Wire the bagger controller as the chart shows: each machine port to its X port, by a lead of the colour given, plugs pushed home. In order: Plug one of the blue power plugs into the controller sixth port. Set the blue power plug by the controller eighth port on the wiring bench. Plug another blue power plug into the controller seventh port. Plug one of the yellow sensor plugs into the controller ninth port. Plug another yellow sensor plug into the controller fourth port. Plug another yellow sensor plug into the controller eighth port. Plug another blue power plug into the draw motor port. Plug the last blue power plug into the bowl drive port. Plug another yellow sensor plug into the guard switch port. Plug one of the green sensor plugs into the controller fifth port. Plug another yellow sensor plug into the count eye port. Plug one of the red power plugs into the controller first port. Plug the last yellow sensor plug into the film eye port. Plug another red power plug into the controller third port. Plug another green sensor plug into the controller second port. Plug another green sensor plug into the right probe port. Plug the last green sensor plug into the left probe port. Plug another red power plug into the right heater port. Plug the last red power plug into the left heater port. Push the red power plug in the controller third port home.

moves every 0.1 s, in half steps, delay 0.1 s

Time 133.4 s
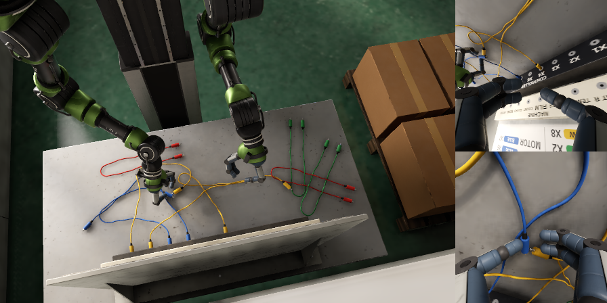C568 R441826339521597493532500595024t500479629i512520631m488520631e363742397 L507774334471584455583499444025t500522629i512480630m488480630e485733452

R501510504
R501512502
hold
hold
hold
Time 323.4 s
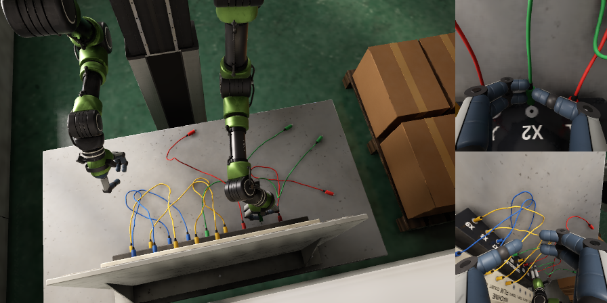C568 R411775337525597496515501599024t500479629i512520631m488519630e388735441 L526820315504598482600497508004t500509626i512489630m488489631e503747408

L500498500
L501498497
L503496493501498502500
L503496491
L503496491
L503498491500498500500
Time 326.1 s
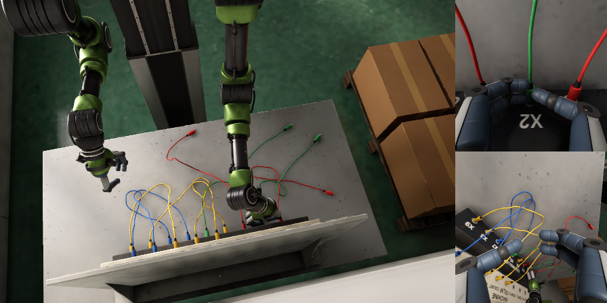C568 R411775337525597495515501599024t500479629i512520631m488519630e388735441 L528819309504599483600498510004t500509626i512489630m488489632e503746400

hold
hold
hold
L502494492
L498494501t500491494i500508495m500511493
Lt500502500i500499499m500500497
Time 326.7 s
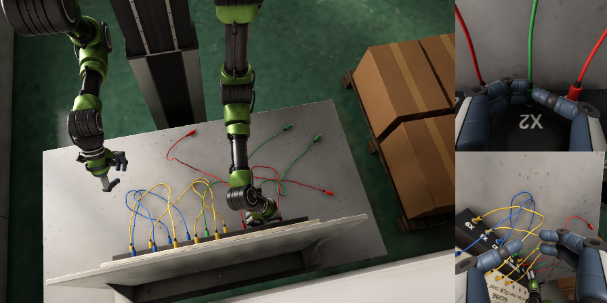C568 R411775337525597495515501599024t500479629i512520631m488519630e388735441 L528819309504598483600498510004t500509626i512489630m488489632e503746400

L498494501t500510503i500492501m500492499
Lt500512503i500490500m500491499
L499494503t500511503i500491501
L498480508t500504501i500496500
L497462514m500499500
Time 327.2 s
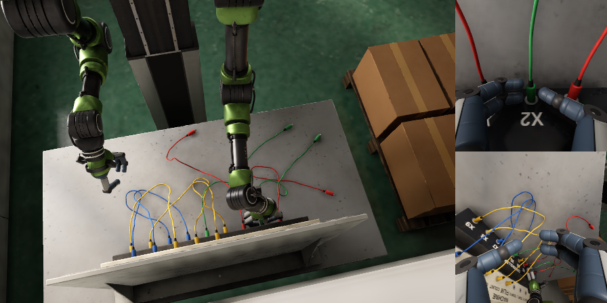C568 R411775336525597496515501599024t500479629i512520631m488519630e388735441 L528818308504598482600498509023t500521629i512480630m488481630e503746401

L495438521496506501500i500501500
L494422526493514500500
L492412534487524502500
L491408540481532501500
L485412549479538502500
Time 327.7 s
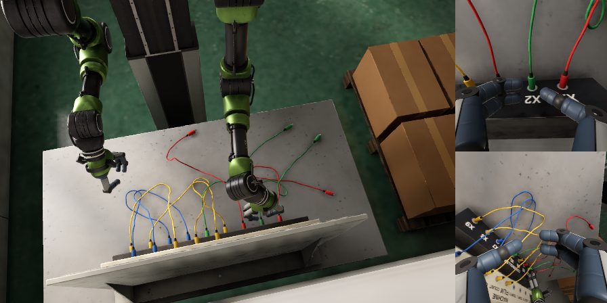C568 R411775336525597496515500599024t500479629i512520631m488519630e388735441 L527806312502598479600498503025t500521629i512480630m488480630e503747410

L479418558478540503500
L472428565478540503500
L468438573477540506500
L466444577478540507500
L464446578478540507500
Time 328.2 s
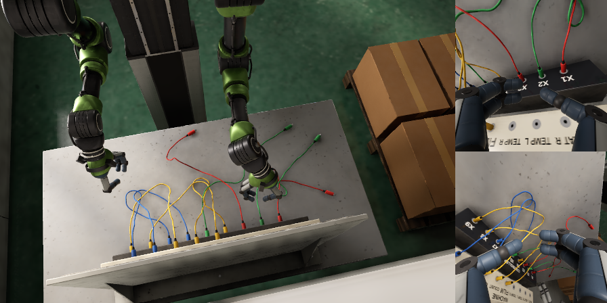C568 R411775337525597496515501599024t500479629i512520631m488519630e388735441 L522790324492593465597499476024t500521629i512480630m488480630e501746433

L464446578480540509500
L464446578480538509500
L466448574482532510500
L468452566486526507500
L477466545492516506500
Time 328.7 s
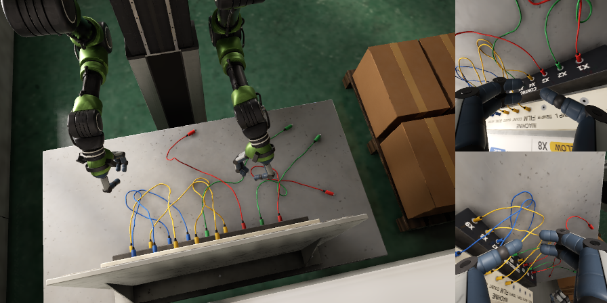C568 R411775337525597496515501599024t500479629i512520631m488519630e388735441 L514779340476587457587499450024t500521629i512480630m488480630e493738456

L487482523
hold
hold
hold
hold
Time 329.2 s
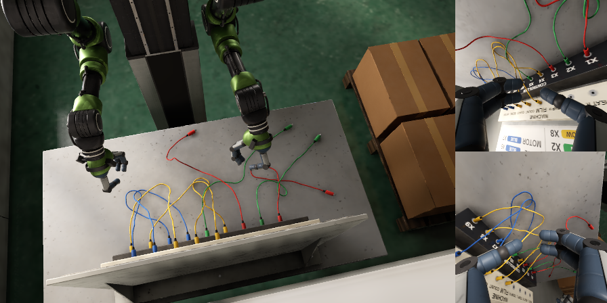C568 R411775337525597496515501599024t500479629i512520631m488519630e388735441 L511774345471585455583499444024t500521629i512480630m488480630e489734462

B500499500
B502491500
B506478500
B508469500
B508471500
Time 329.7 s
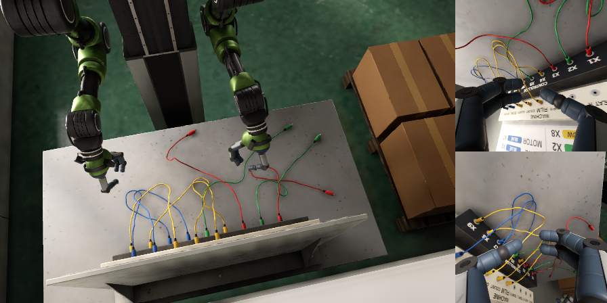C568 R409774336525597495515501599024t500479629i512520631m488520630e384735439 L509775344470584455583500444024t500521629i512480630m488480630e485734460

B505482500
hold
hold
hold
hold
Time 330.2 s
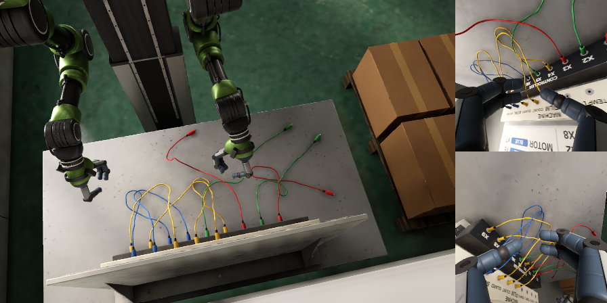C568 R398775330526597496515500599024t500479629i512520631m488519630e375735435 L498775339471585456583499444024t500521629i512480630m488480630e476734456

hold
hold
hold
hold
hold
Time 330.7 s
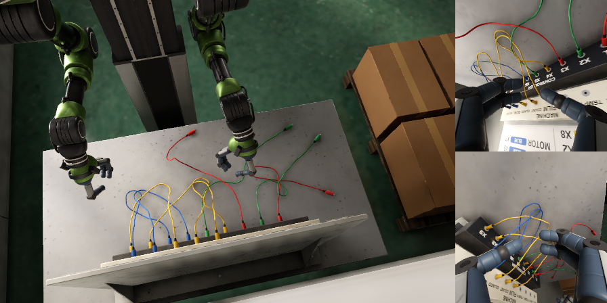C568 R399775331525597496515501599024t500479629i512520631m488519630e376735435 L500774340471585456583500444024t500521629i512480630m488480630e477734457

hold
hold
hold
hold
B496495500
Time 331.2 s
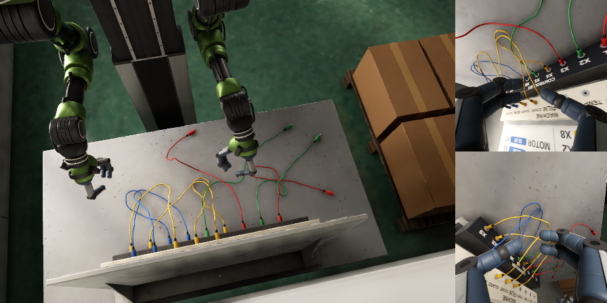C568 R400775331525597495515501599024t500479629i512520631m488519630e376735435 L500775340470584455583500444024t500521629i512480630m488480630e477734457

B486485500
B476475500
B472471500
B475474500
B484484500
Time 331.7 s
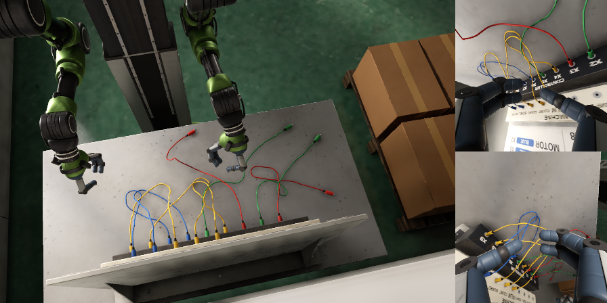C568 R390775337525597496515500599024t500479629i512520631m488519630e366735442 L490775346470585456583500444024t500521629i512480630m488480630e467734464

hold
hold
hold
hold
hold
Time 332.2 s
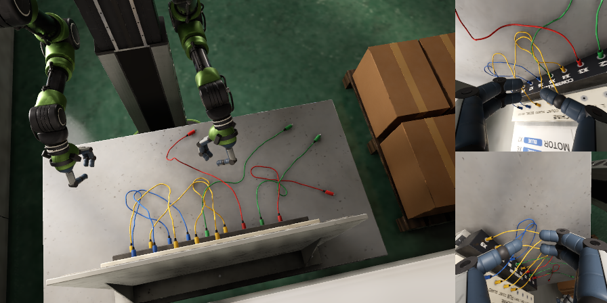C568 R385775340525597496515501599024t500479629i512520631m488520630e361735444 L486775349470584455583500445024t500521629i512480630m488480630e462735465

hold
hold
hold
hold
hold
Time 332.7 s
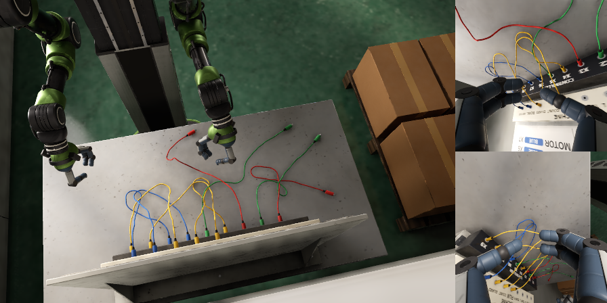C568 R384775341526597495515501599024t500479629i512520631m488520630e361735445 L484774350471585455583499444024t500521629i512480630m488480630e462734466

hold
hold
hold
B503497500
B512488500
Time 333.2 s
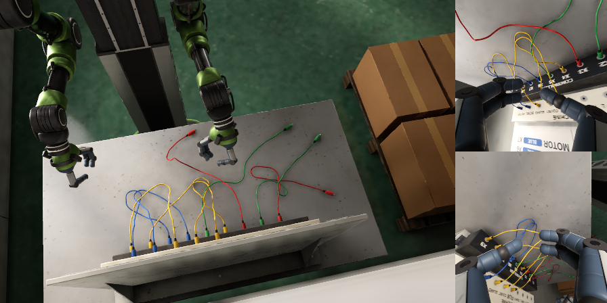C568 R385775341525597496515501599024t500479629i512520631m488520630e361735445 L485775349470585455583500444024t500521629i512480630m488480630e462734466

B522477500
B528471500
B527474500
B518483500
hold
